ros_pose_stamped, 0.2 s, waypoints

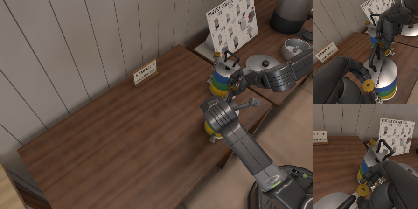R 606 87 191, 28 19 -94, 57 -82 1, 27, tips 14 25 124, 25 67 126, 6 66 125, -10 42 56, -22 41 51. L 587 231 193, -23 -26 -94, -73 68 0, 27, tips 15 -25 124, 24 -68 126, 6 -66 126, -10 -43 56, -22 -42 51. Base. Camera 507 728 883, 35 -47 -81, -81 -58 -1
right_pose: {position: {x: 0.6060, y: 0.0875, z: 0.1906}, orientation: {x: -0.940, y: -0.297, z: -0.161, w: 0.048}}
right_gripper: {position: 0.0268}
right_thumb: {thumb_x: 0.0143, thumb_y: 0.0250, thumb_z: 0.1241}
right_index: {index_x: 0.0248, index_y: 0.0673, index_z: 0.1258}
right_middle: {middle_x: 0.0057, middle_y: 0.0663, middle_z: 0.1253}
right_ring: {ring_x: -0.0105, ring_y: 0.0424, ring_z: 0.0560}
right_little: {little_x: -0.0219, little_y: 0.0413, little_z: 0.0510}
left_pose: {position: {x: 0.5875, y: 0.2307, z: 0.1928}, orientation: {x: 0.393, y: -0.902, z: 0.072, w: 0.160}}
left_gripper: {position: 0.0274}
left_thumb: {thumb_x: 0.0145, thumb_y: -0.0247, thumb_z: 0.1241}
left_index: {index_x: 0.0244, index_y: -0.0676, index_z: 0.1258}
left_middle: {middle_x: 0.0056, middle_y: -0.0665, middle_z: 0.1258}
left_ring: {ring_x: -0.0100, ring_y: -0.0426, ring_z: 0.0560}
left_little: {little_x: -0.0220, little_y: -0.0415, little_z: 0.0508}
base: {forward: 0.0000, left: 0.0000, turn_left: 0.000}

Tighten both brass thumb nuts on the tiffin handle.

right_pose: {position: {x: 0.6080, y: 0.0855, z: 0.1911}, orientation: {x: -0.705, y: -0.688, z: -0.121, w: 0.123}}
right_gripper: {position: 0.0380}
right_thumb: {thumb_x: 0.0152, thumb_y: 0.0203, thumb_z: 0.1241}
right_index: {index_x: 0.0238, index_y: 0.0733, index_z: 0.1258}
right_middle: {middle_x: 0.0067, middle_y: 0.0736, middle_z: 0.1253}
right_ring: {ring_x: -0.0104, ring_y: 0.0405, ring_z: 0.0645}
right_little: {little_x: -0.0215, little_y: 0.0393, little_z: 0.0585}
left_pose: {position: {x: 0.5861, y: 0.2304, z: 0.1909}, orientation: {x: 0.760, y: -0.628, z: 0.128, w: 0.110}}
left_gripper: {position: 0.0388}
left_thumb: {thumb_x: 0.0154, thumb_y: -0.0196, thumb_z: 0.1241}
left_index: {index_x: 0.0244, index_y: -0.0738, index_z: 0.1258}
left_middle: {middle_x: 0.0066, middle_y: -0.0733, middle_z: 0.1248}
left_ring: {ring_x: -0.0099, ring_y: -0.0406, ring_z: 0.0646}
left_little: {little_x: -0.0215, little_y: -0.0393, little_z: 0.0584}
base: {forward: -0.0001, left: -0.0001, turn_left: 0.000}
